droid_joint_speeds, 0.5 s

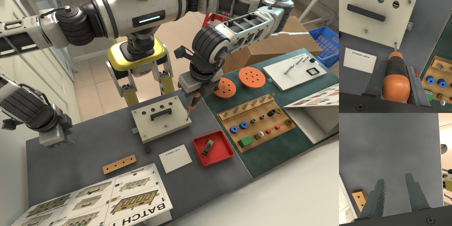R joints 86 97 -84 128 -89 91 -55, 291 -391 912, 0 0 -100, -100 8 0, 32. L joints 102 18 -85 99 102 -97 -98, 394 17 1002, 1 0 -100, 0 100 0, 29. Torso joints 358. Base. Camera 607 -212 1451, -40 26 -88, 48 88 5

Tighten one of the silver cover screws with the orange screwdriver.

[0.00, 0.00, 0.00, 0.00, 0.00, 0.00, 0.00, 0.71, 0.03, -0.01, 0.01, -0.01, 0.03, -0.02, 0.24, 0.99, 0.000, 0.000, 0.000, 0.000]
